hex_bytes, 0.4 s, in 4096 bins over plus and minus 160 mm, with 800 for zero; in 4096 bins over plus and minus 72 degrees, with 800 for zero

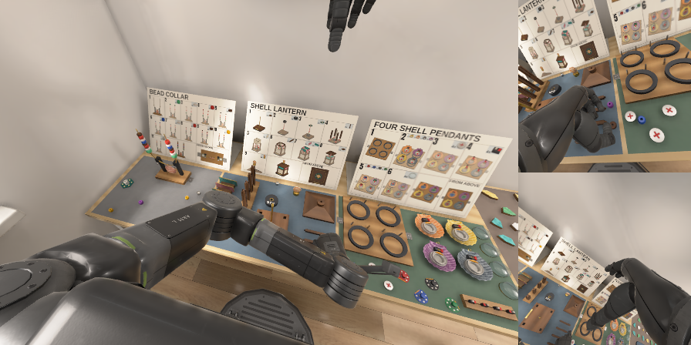R 114 78 348, 0 100 0, 25 0 97, 96, tips 15 -12 123, 21 106 124, 4 106 125, -13 107 122, -28 104 102. L 229 615 185, 25 97 0, 3 -1 -100, 13, tips 18 -27 107, 17 -66 107, 7 -44 74, -10 -40 66, -21 -39 60. Base. Head 15 49. Camera 657, 0 76 65, 100 0 0

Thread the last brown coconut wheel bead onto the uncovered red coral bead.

8037FC7FF8008008000008008008008008008008008008008008008008008008007EB8508BA8017F97F0DCF800800800800800800800800800800800800800800800800800800800800
